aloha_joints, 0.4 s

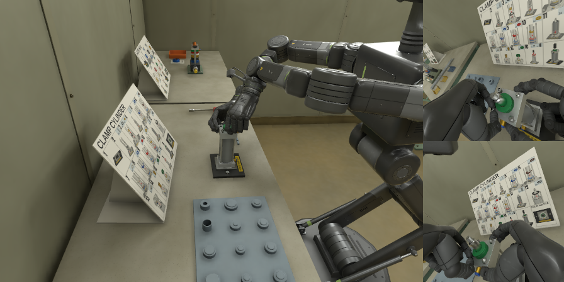R joints 90 48 -111 100 104 8 58, 544 -55 146, 0 94 -34, 100 0 0, 52, tips 15 13 124, 24 79 126, 7 79 125, -10 43 56, -22 42 51. L joints 102 1 -101 80 70 -103 124, 521 -10 149, 0 0 -100, -67 -75 0, 0, tips 18 -37 106, 19 -58 106, 6 -44 70, -10 -40 63, -21 -39 57. Torso joints 271. Base. Camera 682 778 614, -9 -85 -53, -100 9 2
[1.774, 0.024, -1.756, 1.393, 1.222, -1.796, 2.165, 0.00, 0.018, -0.037, 0.106, 0.019, -0.058, 0.106, 0.006, -0.044, 0.070, -0.010, -0.040, 0.063, -0.021, -0.039, 0.057, 1.567, 0.837, -1.945, 1.748, 1.812, 0.137, 1.011, 0.54, 0.015, 0.013, 0.124, 0.024, 0.079, 0.126, 0.007, 0.079, 0.125, -0.010, 0.043, 0.056, -0.022, 0.042, 0.051, 0.271, 0.000, 0.000, 0.000]

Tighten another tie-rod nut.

[1.806, 0.220, -1.781, 1.654, 1.084, -1.445, 1.706, 0.00, 0.018, -0.037, 0.105, 0.020, -0.058, 0.106, 0.006, -0.044, 0.070, -0.010, -0.040, 0.063, -0.021, -0.039, 0.056, 1.556, 0.840, -1.934, 1.747, 1.794, 0.134, 1.022, 0.38, 0.018, 0.049, 0.114, 0.022, 0.059, 0.122, 0.006, 0.061, 0.119, -0.010, 0.043, 0.056, -0.021, 0.041, 0.051, 0.272, 0.000, 0.000, 0.000]
